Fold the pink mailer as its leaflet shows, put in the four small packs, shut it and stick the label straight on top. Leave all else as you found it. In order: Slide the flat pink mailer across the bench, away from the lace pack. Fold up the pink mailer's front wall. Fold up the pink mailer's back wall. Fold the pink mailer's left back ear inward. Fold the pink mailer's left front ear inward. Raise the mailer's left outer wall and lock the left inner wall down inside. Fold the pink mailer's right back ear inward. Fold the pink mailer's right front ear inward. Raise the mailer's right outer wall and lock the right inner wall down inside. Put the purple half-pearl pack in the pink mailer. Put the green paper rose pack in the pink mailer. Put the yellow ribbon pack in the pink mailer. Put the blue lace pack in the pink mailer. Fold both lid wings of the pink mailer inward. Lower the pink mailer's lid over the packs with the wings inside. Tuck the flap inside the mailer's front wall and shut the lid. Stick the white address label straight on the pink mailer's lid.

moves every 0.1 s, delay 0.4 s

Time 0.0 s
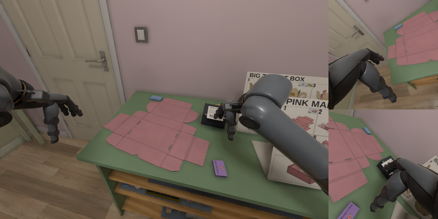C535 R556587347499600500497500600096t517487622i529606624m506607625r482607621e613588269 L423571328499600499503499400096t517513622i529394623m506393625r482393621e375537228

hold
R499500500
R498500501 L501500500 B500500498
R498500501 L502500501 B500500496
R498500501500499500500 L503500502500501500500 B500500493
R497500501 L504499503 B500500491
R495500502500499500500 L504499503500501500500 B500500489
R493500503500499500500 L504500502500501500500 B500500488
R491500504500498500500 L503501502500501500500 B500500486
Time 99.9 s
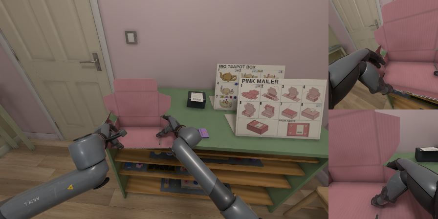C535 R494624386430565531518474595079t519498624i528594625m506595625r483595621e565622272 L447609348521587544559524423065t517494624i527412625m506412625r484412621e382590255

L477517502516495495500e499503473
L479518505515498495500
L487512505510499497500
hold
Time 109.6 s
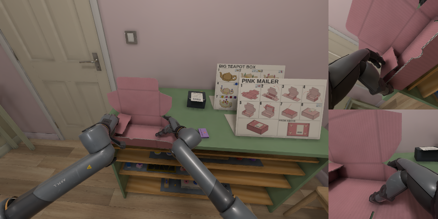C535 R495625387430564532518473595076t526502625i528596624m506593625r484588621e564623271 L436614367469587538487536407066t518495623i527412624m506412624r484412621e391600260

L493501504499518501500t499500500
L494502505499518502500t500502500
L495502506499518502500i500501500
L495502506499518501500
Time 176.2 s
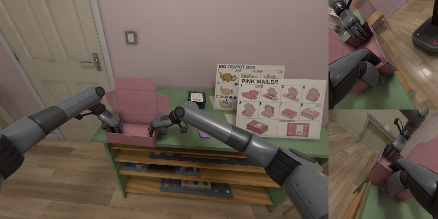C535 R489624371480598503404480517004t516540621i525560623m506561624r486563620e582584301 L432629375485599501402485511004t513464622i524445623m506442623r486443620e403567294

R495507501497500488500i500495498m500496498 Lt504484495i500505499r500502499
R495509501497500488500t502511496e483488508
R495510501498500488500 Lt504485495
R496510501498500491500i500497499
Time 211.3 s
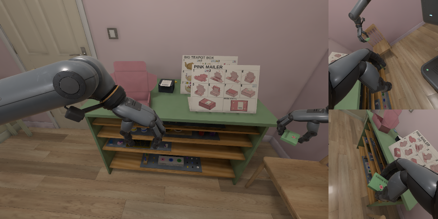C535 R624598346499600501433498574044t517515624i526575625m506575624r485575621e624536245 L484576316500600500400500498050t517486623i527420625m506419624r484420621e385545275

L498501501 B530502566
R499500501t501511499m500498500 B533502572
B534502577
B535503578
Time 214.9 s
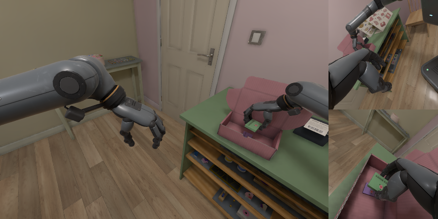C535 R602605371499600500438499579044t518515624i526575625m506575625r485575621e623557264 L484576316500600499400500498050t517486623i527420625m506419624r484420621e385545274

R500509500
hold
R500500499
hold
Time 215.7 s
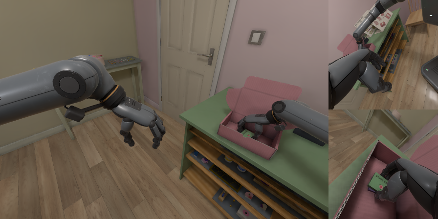C535 R602622373499600501439499579044t518515624i526575625m506575625r485575621e621565267 L484576316500600499400500498050t517486623i527420625m506419624r484420621e385545274

R500497500t500498500i500502500m500502500r500502500 L476509524500481500500
R499479499t500498500i500502500m500503500r500503500 L477508524500482500500
R497459498t500495500i501507500m500506500r499507500 L476508524500481500500
R495450497t500491500i501511500m500511500r499512500 L475508523501481501500
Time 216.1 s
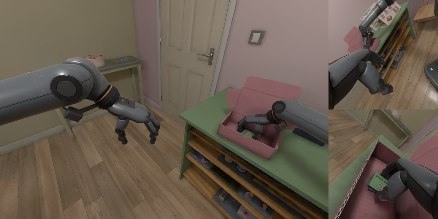C535 R602622373499600501439499579046t517513624i526576625m506576625r485576621e621564267 L479578321500600499402500481069t517496624i527410625m506410624r484410621e383544271

R491451496500501501500t500491500i501511500m500511500r499511500 L476508522501482501500
R483456496500502501500t500495500 L477508523500482500500
R475459496501503501500 L477509524500481500500
R470462496502503501500e501484495 L476509524501481500500
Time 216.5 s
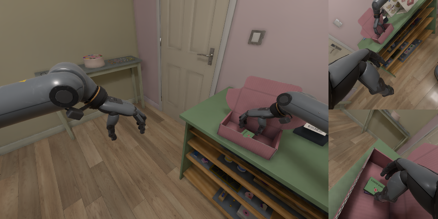C535 R601610372499600501439499579055t517510624i527581625m506581625r484581621e622561265 L468582332500600499411499454074t517499623i528408625m506408624r483408621e379544264

R467462496502503502500e500486497 L476508523501481500500
R466463496502503502500e499489499 L476508523500481501500
R466463496502503502500 L477509524500481501500
R467464496502503502500 L477508524501482500500
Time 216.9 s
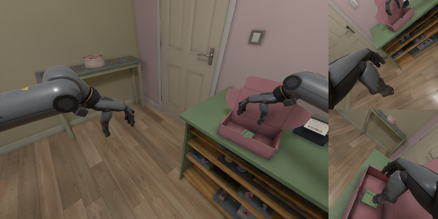C535 R593591370498600502441497581071t517503624i528590625m506590625r484590621e623554263 L457586342500600499428499431074t517499623i528408625m506408624r483408621e378544261

R467463496502504502500 L476508524500482500500
R466463495502504501500 L476508523500481500500e502503506
R466463496502503501500 L479508522501482501500e502502506
R466464496502503502500 L487504514501489501500
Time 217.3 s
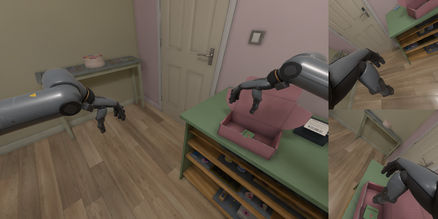C535 R578575368496600506445493583071t517503624i528590625m506591625r484590621e622548263 L447590353500600499451499413074t517499623i528408625m506408624r483408621e378545261

R466464496502503502500
R467463495502503502500
R469465495502503502500
R480479497502502501500
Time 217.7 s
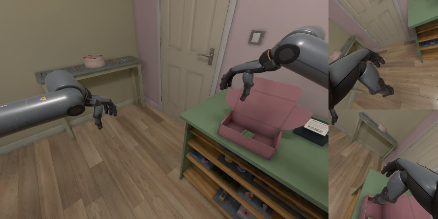C535 R563558366494599509450489586071t517503624i528590625m506591625r484590621e620546268 L437593362499600499476499403074t517499623i528408625m506408624r483408621e379547264

hold
R501500500
hold
hold
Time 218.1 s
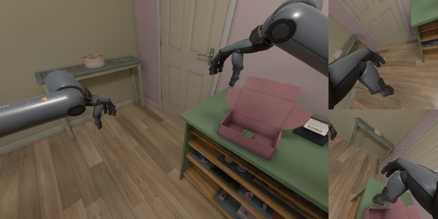C535 R549543364492599512455486588071t517503624i528590625m506591625r484590621e616544276 L436593363499600499477499403074t517499623i528408625m506408624r483408621e379547265

hold
B502500497
B507500490
B515500478
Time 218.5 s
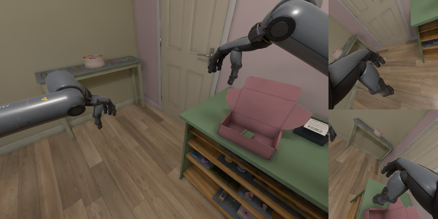C535 R549543364492599513455485588071t517503624i528590625m506591625r484590621e615544277 L436593363499600499477499403074t517499623i528408625m506408624r483408621e379547265

R501501502 L501502502 B524499463
B532498448
R503502503 L503502503 B538497436
B545496428
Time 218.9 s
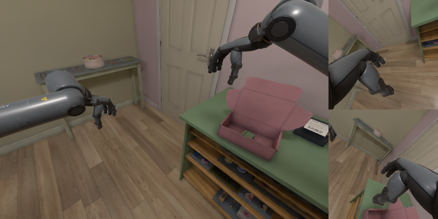C535 R549542364492599513455485588071t517503624i528590625m506591625r484590621e615544277 L436593363499600499477499403074t517499623i528408625m506408624r483408621e379547264

L502499501 B550495423
B555494420
L501500501500501500500 B559493417
R502501501500501500500 B561492416
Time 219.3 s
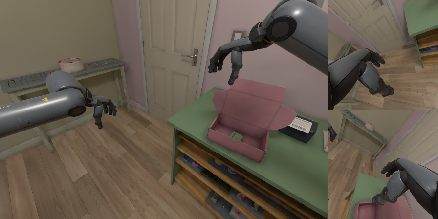C535 R549543364493599513455485588071t517503624i528590625m506591625r484590621e614544277 L437593363499600499477499403074t517499623i528408625m506408624r483408621e378547259

B562492418
R502500499500500500500 B563492421
B561493425
B558493430
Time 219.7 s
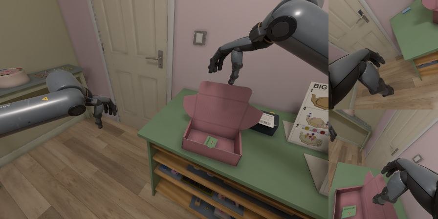C535 R549543364493599513455485588071t517503624i528590625m506591625r484590621e614544277 L437593363500600499476499403074t517499623i528408625m506408624r483408621e378547258

R500499498 B555494436
B551495441
B545495449
L499499498 B539496455
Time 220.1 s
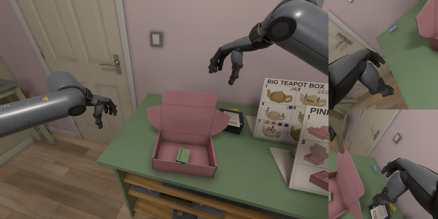C535 R549543364493599513455486588071t517503624i528590625m506591625r484590621e614544276 L437594363499600499476499403074t517499623i528408625m506408624r483408621e378547258

R500499499 B531497466
R499498498 B524497478
B516498488
R498499498 L498499498500499500500 B508498498
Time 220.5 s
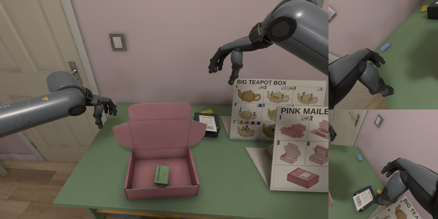C535 R549543364493599513455486588071t517503624i528590625m506591625r484590621e614544276 L437593363499600499476499403074t517499623i528408625m506408624r483408621e378547260

hold
hold
hold
hold
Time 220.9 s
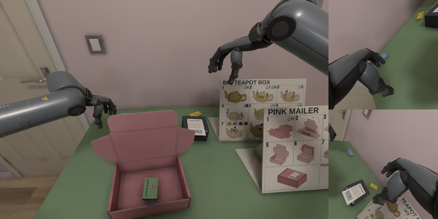C535 R549543364492599513455485588071t517503624i528590625m506591625r484590621e615544276 L437593363499600499476499403074t517499623i528408625m506408624r483408621e379547264

hold
hold
L499500499
hold
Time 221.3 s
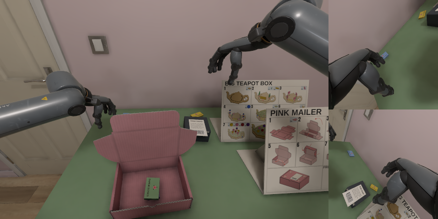C535 R549543364493599513455485588071t517503624i528590625m506591625r484590621e615544277 L437593363499600499477499403074t517499623i528408625m506408624r483408621e379547265

hold
R500502503 L500501503 B500500500
R496512517499502498500 L502506518500498500500
R492524533498504496500 L504512535500497500500
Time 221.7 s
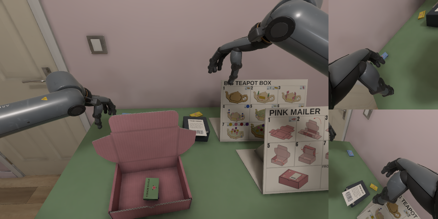C535 R549543364493599513455485588071t517503624i528590625m506591625r484590621e615544277 L436593363499600499477499403074t517499623i528408625m506408624r483408621e379547265

R489531542498505495500 L504515544500496500500
R490531543498505495500 L504516544500496500500
R491528539499505495500 L504514541501496500500
R490527538499505494500 L504512541501496500500
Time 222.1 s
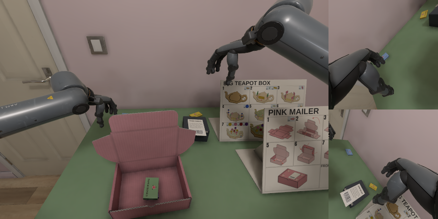C535 R548546369495599512457487589071t517503624i528590625m506591625r484590621e613545281 L437595368499600499479499402074t517499623i528408625m506408624r483408621e380549268

R490528539499505494500 L504514542501496500500e529508529
R491530540499505495500 L504516542501497500500
R492531538499505495500 L504519540501497501500
R494533534499504495500 L504522538
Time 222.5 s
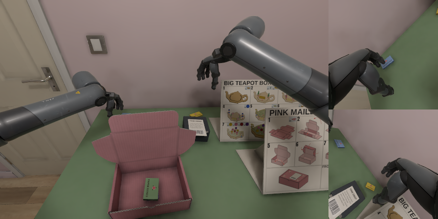C535 R544559387503600508463493593071t517503624i528590625m506591625r484590621e603549293 L439602387500600498485498401074t517499623i528408625m506408624r483408621e390556282

R498536529500503497500e475507512 L503525535502499500500
R502540524501503499500 L503525532
R505543519 L502516519
R507546516501501500500 L501504506
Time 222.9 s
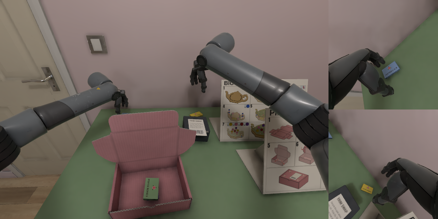C535 R540573404512599504470499595071t517503624i528590625m506591625r484590621e588552303 L441610404499600497489497401074t517499623i528408625m506408624r483408621e404560295

R508546513501502500500
R508545511501502500500
R511548508500502500500
R513545505
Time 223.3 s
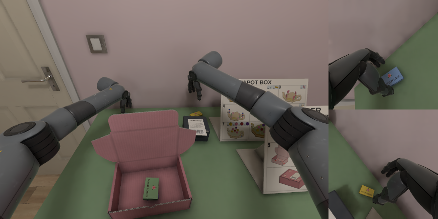C535 R541591414514599504473500596071t517503624i528590625m506591625r484590621e578556307 L442618415500600498490498401074t517499623i528408625m506408624r483408621e420564303

R508527502
R503508500
hold
hold
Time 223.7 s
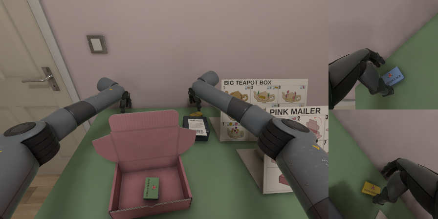C535 R545611419514599503476500597071t517503624i528590625m506591625r484590621e574565308 L441618415500600499490499401074t517499623i528408625m506408624r483408621e421564303

R500510499500501500500t500501500i500498500m500497500r500498500e499500499 L503510500500501500500t500496500i500502500m500503500r500503500e505500501
R501520499500502500500t500504500i500496500m500495500r500496500 L505520500500503500500t500494500i500504500m500505500r501506500
R500523499i500496500r500496500 L504523500t500494500m500505500
R500520500i500496500m500495500r500495500 L502521500500501500500t500494500i500504500m500505500r500505500
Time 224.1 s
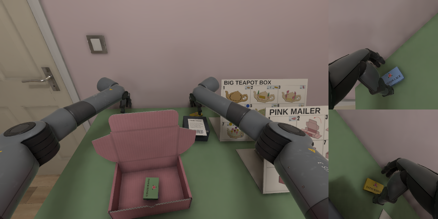C535 R547616419514599504476500597071t517503624i528590625m506591625r484590621e574568308 L441618415500600499490499401074t517499623i528408625m506408624r483408621e421564303

R500511500t499503500i500496500m500495500r500496500 L500511500t500495500i500504500m500505500r500505500
Rt499503500i500495500m500495500r500495500 L501503499t500495500i500504500m500505500r500505500
R500503499t500503500i500495500m500495500r500495500 Lt500496500i500504500m500505500r500505500
Rt500503500m500495500r500495500 Lt500496500i500504500m500505500r500505500
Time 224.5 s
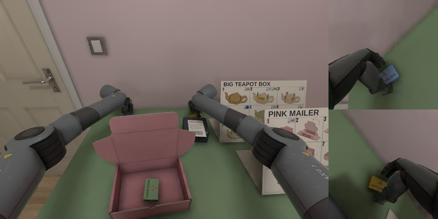C535 R547626419514599503478500598063t517506624i527586625m506586625r484587621e572572307 L443628415500600499487499401064t517493623i527412625m506413624r484413621e423568303

Rt500503500i500495500m500494500r500495500 Lt500496500i500505500m500505500r500505500
Rt500503500m500494500r500495500 Lt500496500i500505500m500505500r500505500
Rt500504500i500495500m500494500r500495500 Lt500496500i500505500m500504500r500505500
Rt500504500m500494500r500495500 Lt500496500i500505500m500505500r500505500
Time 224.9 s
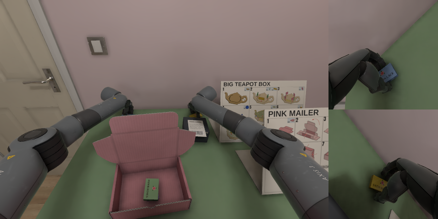C535 R547627419514599504478499598056t517509624i527584625m506580625r484580621e572573308 L443630415500600499487499401053t517487623i527417625m506419624r484419621e424570304

Rt500504500m500494500r501494500 Lt500501500i499505500m500499500r500505500
Rt500505500i500495500m500494500r501494500 Lt500498500i500501500m500499500
Rt500500499m500499500r501494500 Lt500493499i500502499m500501499r500501500
Rt500499500m500500499r501494500 Lt501488498i500504499m500503499
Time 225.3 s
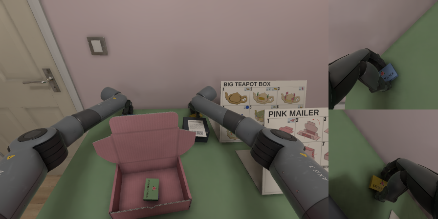C535 R547627419514599504478499598048t517513624i527583625m506572625r485574621e572573307 L443630415500600499487499401044t517484624i526423625m506424624r485425621e424570303

Ri500495500r501494500 Lt500488498r500501500
Rr501494500 Lt500489499i500506499m500503500
Ri500495500r500499499
Ri500495500
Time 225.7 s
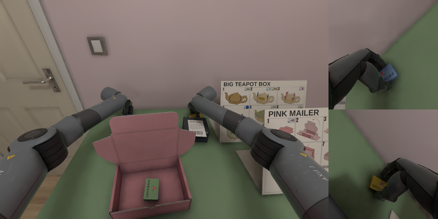C535 R547627419514599504478499598044t517514624i527581625m506569625r486567621e572573307 L443630415500600499487499401043t517484623i526424625m506424624r485427621e424570304

Ri500495500
hold
Ri499494500
hold
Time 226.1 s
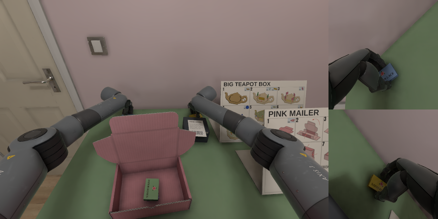C535 R547627419514599504478499598044t517513624i526579625m506569624r486562621e572573308 L443630415500600499487499401042t517483623i526424624m506425624r485427621e424570304

Ri499494499r500501500
Ri499493499
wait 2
Ri500496500
Ri500496500
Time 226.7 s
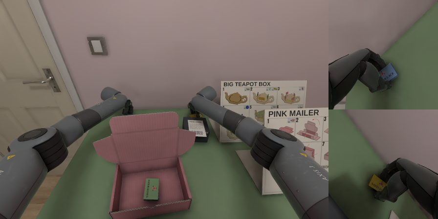C535 R547627419514599504478499598042t517514624i526575625m506569624r486564621e572573308 L443630415500600499487499401042t517483624i526424624m506425624r485427621e424570304

Ri500495500
Ri499495500
Ri499494500
Ri499494500
Ri499493499
Ri499492499
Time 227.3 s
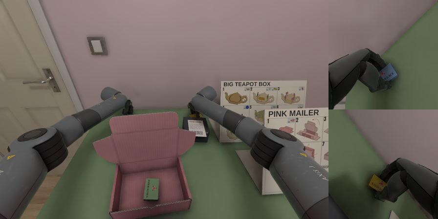C535 R547627419514599504478499598039t517514624i526570625m506569624r486564621e572573308 L443630415500600499487499401042t517483624i526424624m506425624r485427621e424570304

Ri499493499
R502503498499500500500t500507499i500498499m500499500
R502503499500498502500t500512499i500497499m500498500
R503503499501497504500t501515498i500495498m500497499
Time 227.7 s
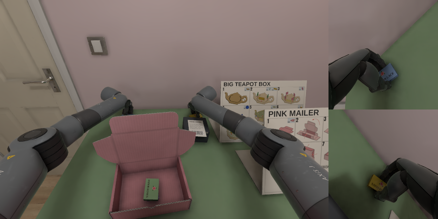C535 R547627419514599504478499598037t517514624i525565625m506569624r486564621e572573308 L443630415500600499487499401042t517483624i526424624m506425624r485427621e424570304

R503502499500498504500i499494498
R502502500i499493498r500499500
R501502500500500500500i499492498r500499500
hold
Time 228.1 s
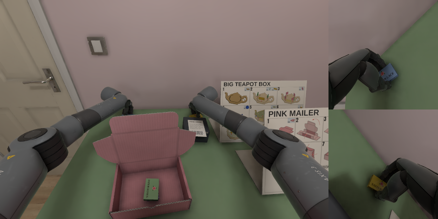C535 R547627419511599505476498597034t516516624i525564625m506568624r486564621e573574307 L443630415500600499487499401042t517483624i526424624m506425624r485427621e424570304

R501502500
hold
hold
R499495500 L500487501
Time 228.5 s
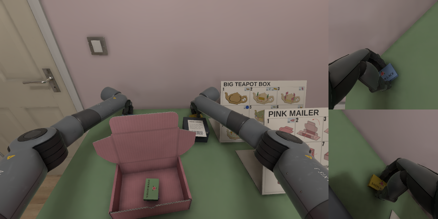C535 R547627419509599506475496597033t517517624i525565625m506568624r486565620e575574307 L443630415500600499487499401042t517483624i526424624m506425624r485427621e424570304

R498486500 L498473500
R495474499t502509499 L494465496500504500500
R493465497t502507499i499493498m500499500 L490464491500507500500t502490499m500504499r500502499
R491458497499499500500 L485463488500510500500
R491454498498498499500 L482463486500512500500
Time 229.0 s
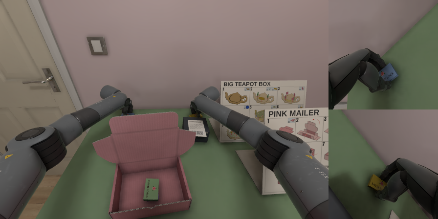C535 R547625419509599506475497597033t516517623i525565625m506568624r486564620e575574306 L443626415500600499487499401042t516483624i526424624m506425625r485427621e423569303

R491453497498498499500e498475504 L481462486499512500500e479481490
R492454497499498499500 L482464486499511500500
R496471498 L490477491500507500500
R499490499499500500500 L497492497
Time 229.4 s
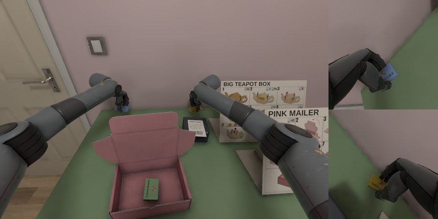C535 R544609418509599505474498597033t517517623i525565625m506568624r486564620e576568307 L438610411499600499475499403042t517483624i526424624m506425624r485429620e414563301

hold
hold
hold
hold
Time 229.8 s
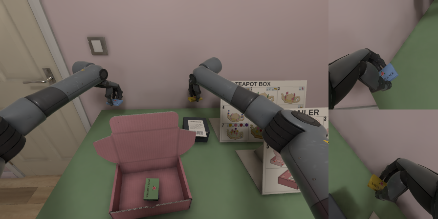C535 R541594417510599504472499596033t517517623i525565625m506568624r486564620e576559309 L432597407499600500462499407042t517483624i526424624m506425624r485429620e407556298

L500499499
hold
L500500499
hold
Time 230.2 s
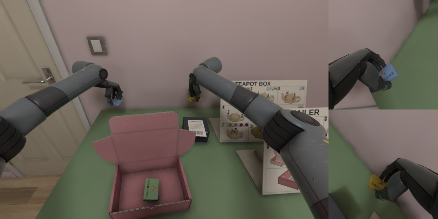C535 R541594417510599503472500596033t517517623i525565625m506568624r486564620e575559308 L432598407499600499462499407042t517483624i526424624m506425624r485429620e407556297

hold
hold
R500500500 B497500500
B487500500
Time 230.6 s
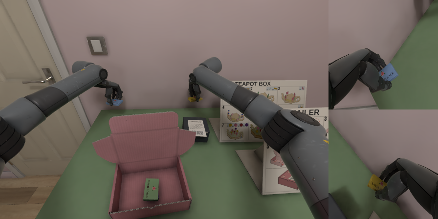C535 R541594417510599503472500596033t517517623i525565625m506568624r486564620e575559308 L432597406499600499463499407042t517483624i526424624m506425624r485429620e407556297

B474500500
L500496496 B461500500
Lt500489499i500505500r500499500 B452500500
B444500500
